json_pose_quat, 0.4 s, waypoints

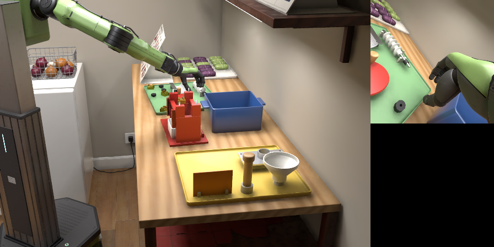R 433 -633 117, 26 -27 -93, 88 -34 34, 40, tips 15 19 125, 21 74 125, 4 74 126, -12 75 122. Base. Camera -1261 -1454 763, 81 42 -40, 45 -89 -1
{"arm": {"position": [0.433, -0.633, 0.117], "rotation": [0.187, 0.819, 0.542, 0.033], "gripper": 0.040, "thumb": [0.015, 0.019, 0.125], "index": [0.021, 0.074, 0.125], "middle": [0.004, 0.074, 0.126], "ring": [-0.012, 0.075, 0.122]}, "base": [0.000, 0.000, 0.000]}

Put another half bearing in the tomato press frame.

{"arm": {"position": [0.423, -0.596, 0.139], "rotation": [0.204, 0.913, 0.355, -0.004], "ring": [-0.012, 0.075, 0.121]}}
